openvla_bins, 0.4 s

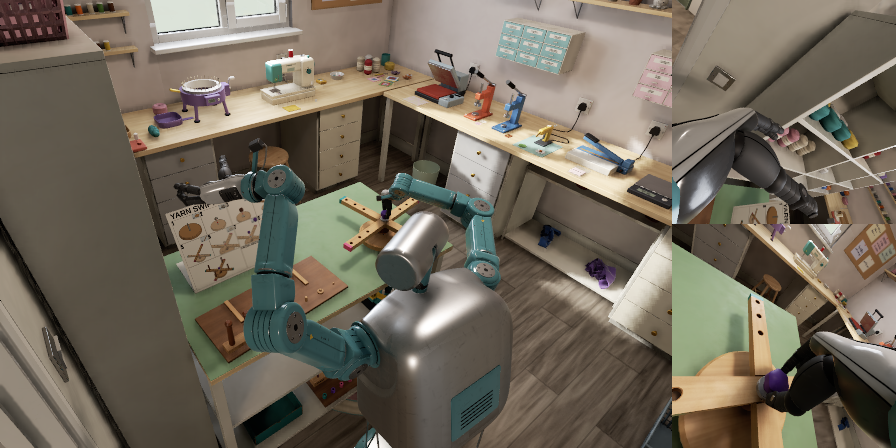R 204 -47 1706, -3 80 60, -16 -60 79, 18, tips 14 23 124, 15 68 125, 7 45 63. L -304 -112 942, -59 -45 67, 76 -60 27, 96, tips 15 12 123, 21 -106 124, 4 -106 125. Base. Camera 1120, 3 -80 -60

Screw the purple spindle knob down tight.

128 128 128 127 165 156 7 128 128 128 128 128 128 128 128 128 128 128 128 128 128 128 255 128 128 128 128 128 128 128 128 128 128 128 128
